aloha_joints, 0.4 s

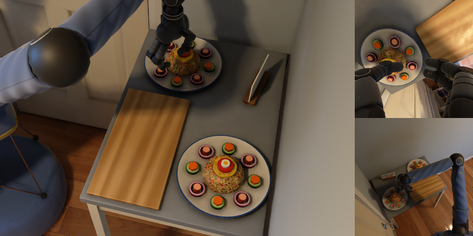R joints -19 135 29 109 -75 40 -50, 646 -446 134, 0 1 -100, -100 -8 0, 46, tips 0 -35 159, 15 33 160, -15 33 161. Torso joints 388. Base. Camera 54 -1270 1181, 36 48 -80, 81 -58 2
[-0.338, 2.358, 0.511, 1.911, -1.314, 0.695, -0.876, 0.30, 0.000, -0.035, 0.159, 0.015, 0.033, 0.160, -0.015, 0.033, 0.161, 0.388, 0.000, 0.000, 0.000]

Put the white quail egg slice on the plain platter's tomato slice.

[-0.139, 2.281, 0.394, 1.999, -1.416, 0.714, -0.972, 0.30, 0.000, -0.035, 0.159, 0.015, 0.033, 0.160, -0.015, 0.033, 0.161, 0.388, 0.000, 0.000, 0.000]
